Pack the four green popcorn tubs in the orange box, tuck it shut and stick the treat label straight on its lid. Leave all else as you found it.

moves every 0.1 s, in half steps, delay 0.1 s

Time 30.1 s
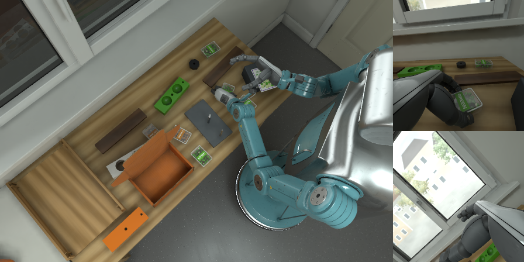C572 R548734376406502467467499594088t515496624i521598626m504599625e648785392 L549825402523581554592501460054t515491625i521423626m504421626e578779296

Lt500497499i500502499m500502499
Lt500491499i500503499m500503499
Lt500486499i500505499m500505499
R499502501 Li500507499
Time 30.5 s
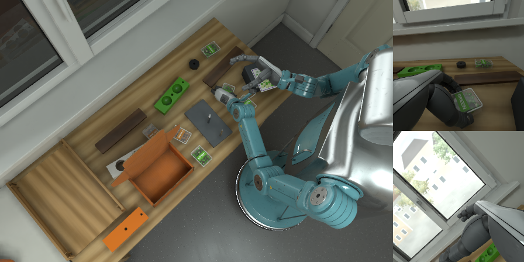C572 R548734376406503467467499594089t515495625i521598626m504599625e648785392 L549825402523581554592501460052t515490624i521424625m504423625e578779296

R498512513500500497500 L500496500t501487499i500510498m500505499
R496528528503498494500 L500486500e485496495
R492548548505496490500 L500466500e468492489
R489566565505494485500 L500444500i499509499e457488485
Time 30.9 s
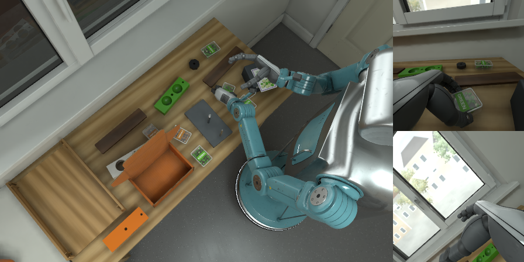C572 R547738380406505466466499594089t515495625i521598626m504599625e650784395 L549823402523581554592501460050t515490624i521425625m504424625e577779295

R488576576505492482500 L498420491500504500500e454488479
R486578580507490480500 L495406480500508500500e456488472
R486576580507490480500 L489408458500510500500
R486574580509492481500 L482422435500510500500
